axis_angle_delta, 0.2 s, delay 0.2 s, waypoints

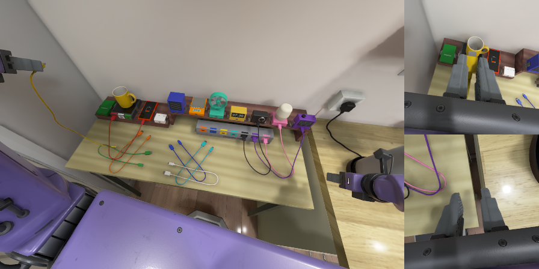R 401 -389 147, 43 5 -90, 12 -99 0, 28. L 361 578 428, 76 13 -63, 17 -99 1, 16. Base. Head 16 57. Camera 117 19 679, 52 15 -84, 28 -96 0

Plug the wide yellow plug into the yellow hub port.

right position: 0.0 0.0 0.0; gripper: 2.9
left position: -2.4 -1.7 6.1; rotation: 0.15 -0.95 -0.26 12.1; gripper: 0.1
base: 0.0 0.0 0.0
